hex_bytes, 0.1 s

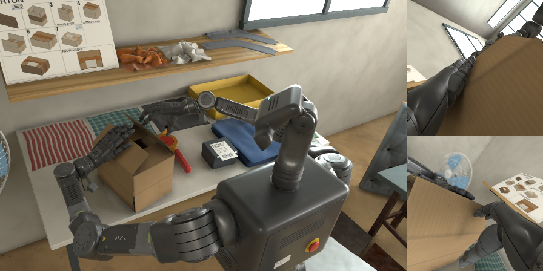R -105 777 1066, -51 86 -8, -85 -51 -13, 96, tips 15 -12 123, 22 95 127, 4 106 126, -12 107 122, -28 104 102. L -206 837 973, 60 50 62, -35 86 -37, 29, tips 56 -105 73, 27 -144 96, 4 -153 102, -18 -145 97, -40 -123 85. Base. Camera 1805, 6 60 80, 99 -10 0

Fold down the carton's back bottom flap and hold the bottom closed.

81982E81781A8167EB020800800800800800800800800800800800800800800800800800800800800800B21800800800800800800800800800800800800800800800800800800
